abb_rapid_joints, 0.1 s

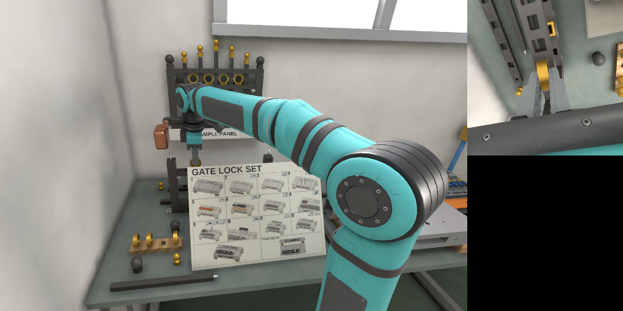R joints -9 -3 96 -3 80 -61, 648 77 228, 13 -4 -99, -93 34 -14, 12. Base. Camera -70 323 615, 78 -44 -44, -47 -88 3
MoveAbsJ [-8.7,-3.2,96.3,-3.5,79.7,-60.5], vmax, fine, tool0;
g_MoveTo 11.6;
Set_base [0.0,0.0,0.0];

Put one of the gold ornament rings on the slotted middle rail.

MoveAbsJ [-8.4,-2.5,95.9,-2.4,81.1,-61.0], vmax, fine, tool0;
g_MoveTo 0.0;
